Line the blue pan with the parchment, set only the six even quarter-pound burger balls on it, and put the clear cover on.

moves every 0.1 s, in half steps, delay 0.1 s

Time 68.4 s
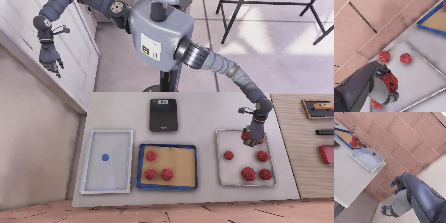C567 R370697388504597474513474404039t515510625i515584626m506544574r490540566l479539560e380662500 L621731311500600500502500600046t516484624i521423625m504423626r487427622l473426609e609709408

L399490476
L395500474r500501500
L393500474t499497500l500501500
L393500474m500502500r500502500
L395500474
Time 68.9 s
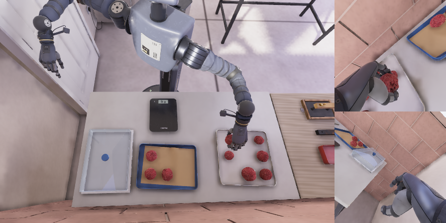C567 R370697388504597474513474404039t515510625i515584626m506544574r490540566l479539560e380662500 L594727305500600500502500600045t516483624i521424625m504423625r487428622l473427609e610711401

L395498474
L395498474t500498500l500501500
L395500476
L393500476
L393498474t500498500
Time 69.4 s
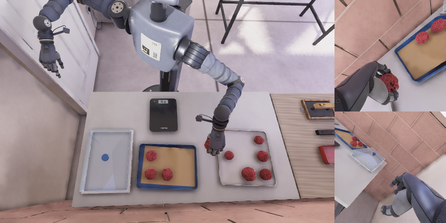C567 R370697388504597474513474404039t515510625i515584626m506544574r490540566l479539560e380662500 L565727298500600500502500600044t515484624i521424625m504424625r487429622l473428609e610710382

L395498474
L397498476e488450393
L401500476t500498500e482444395
L411500479e467460406
L421500481e448504427
